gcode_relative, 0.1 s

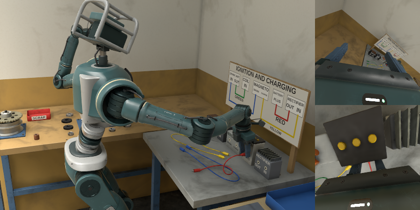R 615 -258 54, 21 1 -98, 0 -100 -1, 34. L 172 416 463, 96 -5 -29, 8 -91 41, 110. Base. Camera -214 -1315 732, 33 88 -34, 94 -34 3

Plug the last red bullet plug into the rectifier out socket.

T1 G91 G1 X-4.1 Y0.4 Z6.9 A0.0 B0.1 C0.5 S33.6
